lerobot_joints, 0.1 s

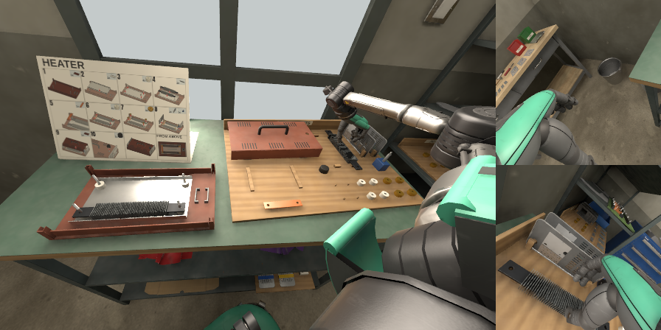R joints 113 86 -116 73 -129 91 -73, 367 -736 67, -7 -12 -99, -44 -89 14, 43, tips 15 18 124, 23 76 125, 6 76 126, -10 40 66, -21 39 59. L joints 88 111 -70 137 68 -75 61, 377 424 166, -1 0 -100, -85 -52 1, 96, tips 15 12 123, 21 -106 124, 4 -106 125, -13 -107 122, -28 -104 102. Torso joints 215. Base. Head -35 37. Camera 140 -50 448, 55 -46 -70, -57 -82 9
{"right_j1.pos": 113.2, "right_j2.pos": 85.6, "right_j3.pos": -116.5, "right_j4.pos": 73.1, "right_j5.pos": -128.8, "right_j6.pos": 91.0, "right_j7.pos": -72.9, "right_grip.pos": 45, "right_thumb_x.pos": 14.7, "right_thumb_y.pos": 17.7, "right_thumb_z.pos": 124.3, "right_index_x.pos": 23.3, "right_index_y.pos": 75.6, "right_index_z.pos": 125.1, "right_middle_x.pos": 5.9, "right_middle_y.pos": 75.8, "right_middle_z.pos": 125.6, "right_ring_x.pos": -9.9, "right_ring_y.pos": 40.5, "right_ring_z.pos": 65.9, "right_little_x.pos": -21.1, "right_little_y.pos": 38.9, "right_little_z.pos": 59.5, "left_j1.pos": 88.2, "left_j2.pos": 111.5, "left_j3.pos": -70.0, "left_j4.pos": 137.4, "left_j5.pos": 68.0, "left_j6.pos": -75.4, "left_j7.pos": 61.5, "left_grip.pos": 100, "left_thumb_x.pos": 15.0, "left_thumb_y.pos": 12.0, "left_thumb_z.pos": 123.1, "left_index_x.pos": 21.1, "left_index_y.pos": -105.7, "left_index_z.pos": 124.2, "left_middle_x.pos": 4.0, "left_middle_y.pos": -106.2, "left_middle_z.pos": 125.3, "left_ring_x.pos": -12.5, "left_ring_y.pos": -106.9, "left_ring_z.pos": 121.6, "left_little_x.pos": -28.1, "left_little_y.pos": -104.4, "left_little_z.pos": 102.2, "t1.pos": 215.2, "forward.pos": 0.0, "left.pos": 0.0, "turn_left.pos": 0.0, "pan.pos": -35.2, "tilt.pos": 36.8}

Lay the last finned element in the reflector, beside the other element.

{"right_j1.pos": 112.2, "right_j2.pos": 85.4, "right_j3.pos": -116.9, "right_j4.pos": 73.2, "right_j5.pos": -128.7, "right_j6.pos": 90.2, "right_j7.pos": -71.7, "right_grip.pos": 45, "right_thumb_x.pos": 14.6, "right_thumb_y.pos": 18.1, "right_thumb_z.pos": 124.3, "right_index_x.pos": 23.3, "right_index_y.pos": 75.7, "right_index_z.pos": 125.1, "right_middle_x.pos": 5.8, "right_middle_y.pos": 75.0, "right_middle_z.pos": 125.6, "right_ring_x.pos": -9.9, "right_ring_y.pos": 40.5, "right_ring_z.pos": 66.1, "right_little_x.pos": -21.5, "right_little_y.pos": 39.2, "right_little_z.pos": 59.1, "left_j1.pos": 88.2, "left_j2.pos": 111.4, "left_j3.pos": -70.0, "left_j4.pos": 137.4, "left_j5.pos": 68.0, "left_j6.pos": -75.4, "left_j7.pos": 61.5, "left_grip.pos": 100, "left_thumb_x.pos": 15.0, "left_thumb_y.pos": 12.0, "left_thumb_z.pos": 123.1, "left_index_x.pos": 21.1, "left_index_y.pos": -105.7, "left_index_z.pos": 124.2, "left_middle_x.pos": 4.0, "left_middle_y.pos": -106.2, "left_middle_z.pos": 125.3, "left_ring_x.pos": -12.5, "left_ring_y.pos": -106.9, "left_ring_z.pos": 121.5, "left_little_x.pos": -28.1, "left_little_y.pos": -104.4, "left_little_z.pos": 102.2, "t1.pos": 215.2, "forward.pos": 0.1, "left.pos": 0.0, "turn_left.pos": 0.0, "pan.pos": -35.2, "tilt.pos": 36.8}
